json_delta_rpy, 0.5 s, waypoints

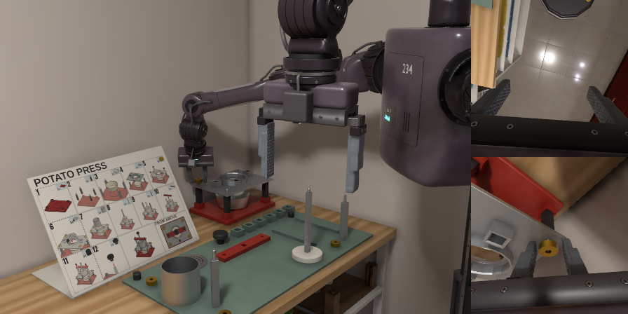R 511 -672 123, -4 -43 -90, 100 -7 -1, 36. L 378 278 422, 0 0 -100, -78 62 0, 110. Base. Camera 530 888 615, -9 -96 -26, -100 10 -1

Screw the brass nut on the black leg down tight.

{"right": {"position": {"x": -5.7, "y": -2.1, "z": 0.8}, "rotation": {"roll": 0.2, "pitch": -0.3, "yaw": 40.5}}, "left": {"position": {"x": -1.7, "y": -0.9, "z": 0.7}}, "base": {"forward": 0.0, "left": 0.1, "turn_left": 0.0}}
